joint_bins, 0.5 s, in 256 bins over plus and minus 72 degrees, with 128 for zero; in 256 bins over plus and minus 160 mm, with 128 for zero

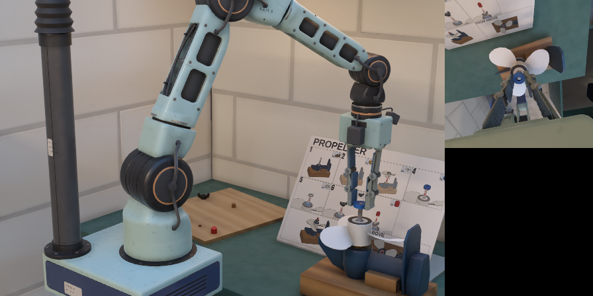R joints 17 19 -13 103 5 59 -32, 441 -212 236, 0 1 -100, 0 -100 -1, 29. Torso joints 382. Base. Camera -878 -900 744, 75 61 -26, 63 -77 0

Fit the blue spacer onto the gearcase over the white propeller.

128 130 128 130 128 125 128 43 128 128 128 128
